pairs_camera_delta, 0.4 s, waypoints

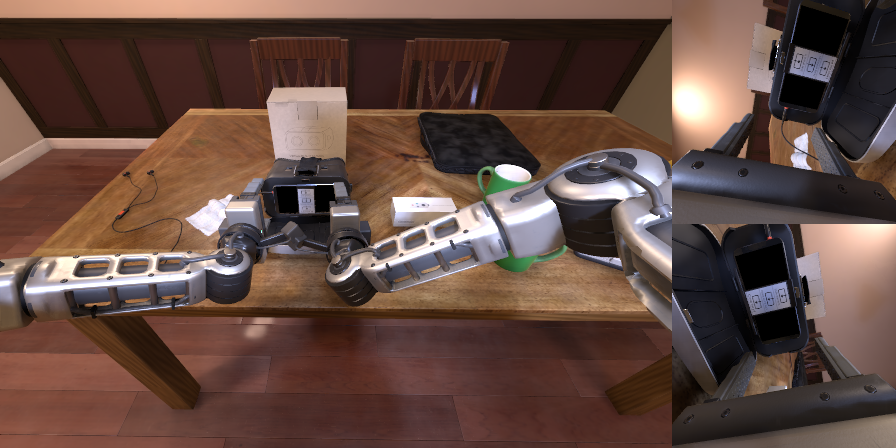R 7 -32 582, -8 -53 85, -1 -85 -53, 83. L -150 -40 570, -1 -53 85, 1 85 53, 80. Head -1 42. Camera 448, 0 -75 -66

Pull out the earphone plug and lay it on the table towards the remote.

R: position x=-1 y=-13 z=+24 | L: position x=-1 y=-18 z=+27 rotation rx=-0.5 ry=-0.2 rz=+0.2 grip=-58 | head pan=+0.2 tilt=-0.1
